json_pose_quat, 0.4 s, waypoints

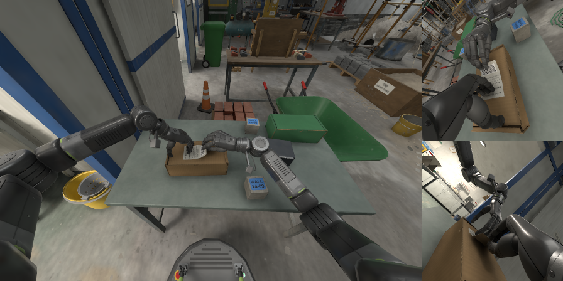R 490 25 128, 26 75 -61, -4 64 76, 0, tips 14 41 124, 21 52 125, 5 53 125, -13 47 121, -28 50 109. L 473 136 114, -4 10 -99, -37 92 11, 61, tips 15 -7 124, 20 -83 125, 4 -84 124, -13 -87 122, -27 -89 109. Base. Head 0 45. Camera 93 1 600, 68 0 -73, 0 -100 0
{"right": {"position": [0.490, 0.025, 0.128], "rotation": [0.126, 0.037, 0.898, 0.421], "gripper": 0.000, "thumb": [0.014, 0.041, 0.124], "index": [0.021, 0.052, 0.125], "middle": [0.005, 0.053, 0.125], "ring": [-0.013, 0.047, 0.121], "little": [-0.028, 0.050, 0.109]}, "left": {"position": [0.473, 0.136, 0.114], "rotation": [0.011, 0.189, -0.980, -0.053], "gripper": 0.061, "thumb": [0.015, -0.007, 0.124], "index": [0.020, -0.083, 0.125], "middle": [0.004, -0.084, 0.124], "ring": [-0.013, -0.087, 0.122], "little": [-0.027, -0.089, 0.109]}, "base": [0.000, 0.000, 0.000], "head": [0.000, 0.777]}

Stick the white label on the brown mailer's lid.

{"right": {"position": [0.491, 0.025, 0.128], "rotation": [0.123, 0.040, 0.898, 0.420], "thumb": [0.014, 0.050, 0.121], "index": [0.020, 0.046, 0.123], "middle": [0.004, 0.050, 0.124], "ring": [-0.013, 0.048, 0.121], "little": [-0.028, 0.051, 0.109]}, "left": {"position": [0.473, 0.112, 0.110], "rotation": [0.013, 0.189, -0.980, -0.058], "gripper": 0.067, "thumb": [0.015, -0.008, 0.124], "index": [0.022, -0.090, 0.125], "middle": [0.004, -0.088, 0.125]}, "head": [-0.001, 0.761]}
